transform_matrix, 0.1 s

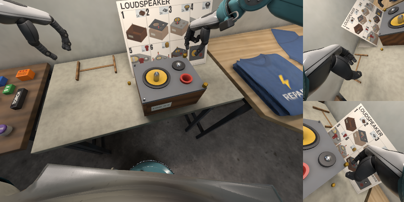R 615 -128 156, 0 0 -100, 75 66 -1, 19, tips 15 23 124, 15 71 125, 7 43 71. L 485 319 214, 0 -1 -100, -94 34 0, 35, tips 15 -22 125, 21 -72 125, 4 -72 125. Base. Camera 198 5 425, 51 4 -86, 8 -100 0
right matrix: -0.664 0.747 -0.005 0.615 0.747 0.664 -0.003 -0.128 0.001 -0.005 -1.000 0.156; gripper: 0.019; thumb: 0.015 0.023 0.124; index: 0.015 0.071 0.125; middle: 0.007 0.043 0.071
left matrix: -0.344 -0.939 -0.003 0.485 -0.939 0.344 -0.005 0.319 0.006 0.001 -1.000 0.214; gripper: 0.035; thumb: 0.015 -0.022 0.125; index: 0.021 -0.072 0.125; middle: 0.004 -0.072 0.125
base: 0.000 0.000 0.000

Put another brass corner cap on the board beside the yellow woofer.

right matrix: -0.535 0.845 -0.004 0.609 0.845 0.535 -0.002 -0.143 0.001 -0.004 -1.000 0.152; gripper: 0.020; thumb: 0.015 0.022 0.125; index: 0.015 0.071 0.126; middle: 0.007 0.043 0.072
left thumb: 0.015 -0.021 0.125
